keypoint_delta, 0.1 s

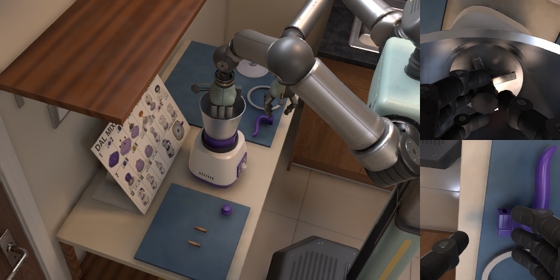R 311 1199 1255, 0 100 1, -99 0 13, 41, tips 0 -30 145, 23 29 147, 0 29 147, -23 29 146. L 84 1046 1053, 0 100 0, 7 0 100, 21, tips 0 15 144, 23 -9 144, 0 -23 148, -23 -7 144. Base. Camera 1291, 3 74 67, 100 -5 0

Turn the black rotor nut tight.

R500500500504501500495501501t500499500i500500500m500500500r500500500 L499501499500500486502500516t500493498i500500500m500521493r500500500 B500500500
